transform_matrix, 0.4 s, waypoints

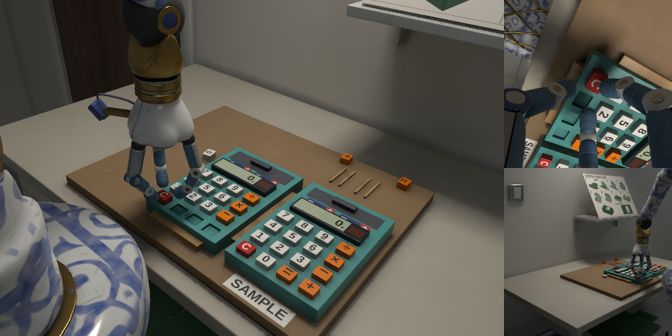R 342 86 875, -1 1 -100, 100 -3 -1, 27, tips 0 -22 147, 19 10 146, -18 11 146. Base. Camera 17 -328 1252, 66 51 -55, 64 -77 5
matrix: 0.031 0.999 -0.008 0.342 0.999 -0.031 0.008 0.086 0.007 -0.008 -1.000 0.875; gripper: 0.027; thumb: 0.000 -0.022 0.147; index: 0.019 0.010 0.146; middle: -0.018 0.011 0.146
base: 0.000 0.000 0.000

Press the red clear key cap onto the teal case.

matrix: 0.030 1.000 -0.006 0.336 1.000 -0.030 0.000 0.079 -0.001 -0.006 -1.000 0.858; gripper: 0.029; index: 0.020 0.011 0.146; middle: -0.019 0.011 0.146
